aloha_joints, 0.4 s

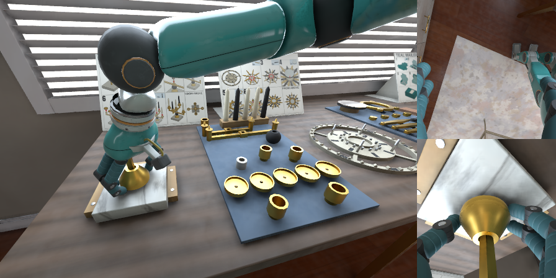R joints 78 45 -78 108 55 -68 -27, 475 -55 46, 31 16 -94, -39 92 3, 54, tips 0 -39 146, 12 33 146, -12 33 147. L joints 88 137 -54 120 -55 102 -77, 221 468 396, 0 0 -100, 0 -100 0, 126, tips 0 75 145, 12 -74 147, -12 -74 147. Torso joints 464. Base. Head -34 30. Camera 182 -50 277, 72 -48 -50, -56 -83 0
[1.527, 2.388, -0.949, 2.094, -0.958, 1.784, -1.342, 1.00, 0.000, 0.075, 0.145, 0.012, -0.074, 0.147, -0.012, -0.074, 0.147, 1.361, 0.784, -1.369, 1.881, 0.953, -1.188, -0.472, 0.43, 0.000, -0.039, 0.146, 0.012, 0.033, 0.146, -0.012, 0.033, 0.147, 0.464, 0.000, 0.000, 0.000, -0.592, 0.523]

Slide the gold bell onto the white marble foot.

[1.528, 2.387, -0.948, 2.093, -0.958, 1.785, -1.342, 1.00, 0.000, 0.075, 0.145, 0.012, -0.074, 0.147, -0.012, -0.074, 0.147, 1.360, 0.783, -1.371, 1.880, 0.948, -1.190, -0.470, 0.57, 0.000, -0.046, 0.146, 0.012, 0.045, 0.147, -0.012, 0.043, 0.147, 0.464, 0.000, 0.000, 0.000, -0.592, 0.523]
